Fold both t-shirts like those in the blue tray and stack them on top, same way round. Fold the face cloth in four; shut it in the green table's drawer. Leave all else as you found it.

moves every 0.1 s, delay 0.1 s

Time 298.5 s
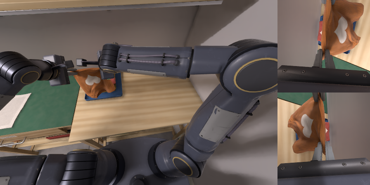C555 R451591347454567558487430571008e550536286 L421591342505571570513570429007e373572241 E493554

hold
hold
hold
hold
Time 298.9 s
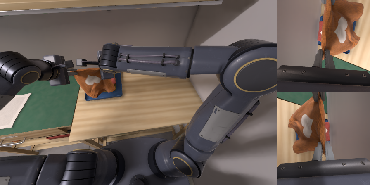C555 R451591347454567558487430571008e550536286 L421591342505571570513570429007e373572241 E493554

hold
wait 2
R501499502 L501499502
R501499505 L500499505
R500500508 L500499507
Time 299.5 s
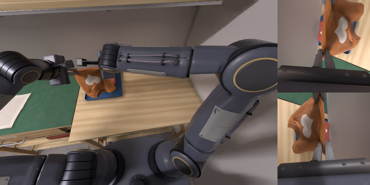C555 R451591348454567558487430571008e550536287 L420591342505571570513570429007e373572241 E493554

R500500509 L499499509
R500500511 L499499511
R500499513 L498500513
R499500515 L498501514
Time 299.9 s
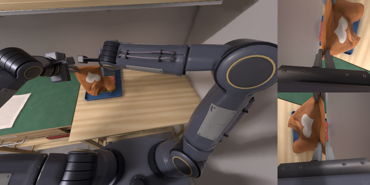C555 R451591352454568558487430571008e549537289 L420591346505571570513569429007e373571244 E493554

R499501516 L498501516
R499502517 L498501517
R499503517 L498502517
R499504515 L498504515500500500500
